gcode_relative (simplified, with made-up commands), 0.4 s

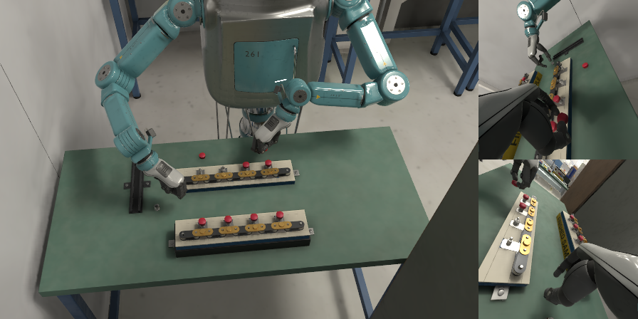R 462 -309 56, 0 0 -100, 55 84 0, 16, tips 15 23 124, 15 64 125, 6 43 74. L 328 -21 64, -1 1 -100, -55 83 1, 7, tips 18 -31 107, 18 -61 108, 6 -44 67. Base. Camera 1254 -188 1170, -63 6 -78, 10 100 -1

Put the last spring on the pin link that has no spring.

T1 G91 G1 X10.0 Y-49.6 Z-14.5 A-0.1 B0.0 C2.2 S13.4
T1 M100 (thumb) 0.1 2.6 -0.5
T1 M100 (index) 0.2 -0.2 -0.5
T1 M100 (middle) -0.9 0.1 0.6
T2 G91 G1 X25.0 Y-82.1 Z-0.7 A-0.2 B-0.4 C6.8 S0.0
